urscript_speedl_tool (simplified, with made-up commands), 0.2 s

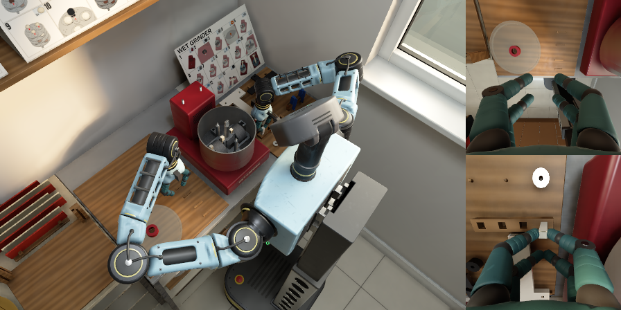R 124 1244 908, 0 100 0, -70 0 -72, 8, tips 19 -12 131, 19 12 131, -19 7 129, -19 -7 129. L -178 1033 522, 0 100 0, 70 0 72, 31, tips 19 24 131, 19 -23 131, -19 -23 131, -19 23 131. Base. Camera 1311, 1 85 52, 100 -1 0

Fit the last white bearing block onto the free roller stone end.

right: speedl(in_tool([-0.001, 0.005, -0.170, 0.00, 0.00, 0.00]), a=5)
right: rq_move(255)
right: set_thumb([0.000, -0.006, 0.001])
right: set_index([0.000, 0.011, 0.008])
right: set_middle([0.000, 0.011, 0.004])
right: set_ring([0.000, -0.010, 0.004])
left: speedl(in_tool([0.000, 0.000, 0.000, 0.00, 0.00, 0.00]), a=5)
left: rq_move(185)
left: set_thumb([0.000, 0.000, 0.000])
left: set_index([0.000, 0.000, 0.000])
left: set_middle([0.000, 0.000, 0.000])
left: set_ring([0.000, 0.000, 0.000])
set_base([0.000, 0.000, 0.00])
